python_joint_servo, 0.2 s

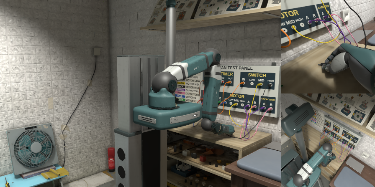R joints -85 64 124 -73 70, 69 528 11, -51 69 -51, 81 59 0, 0, tips 17 36 124, 16 57 125, 7 44 67. Torso joints 660. Base. Camera 850 -830 457, -75 65 -14, 66 75 -1
arm.servo_j([-1.484, 1.108, 2.159, -1.276, 1.223])
arm.gripper.move(0.000)
arm.move_thumb(0.017, 0.036, 0.124)
arm.move_index(0.016, 0.057, 0.125)
arm.move_middle(0.007, 0.044, 0.067)
torso.move(0.660)
base.move(0.000, 0.000, 0.000)

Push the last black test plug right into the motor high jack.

arm.servo_j([-1.480, 1.083, 2.183, -1.273, 1.221])
arm.move_thumb(0.017, 0.049, 0.120)
arm.move_index(0.018, 0.045, 0.120)
arm.move_middle(0.007, 0.044, 0.064)
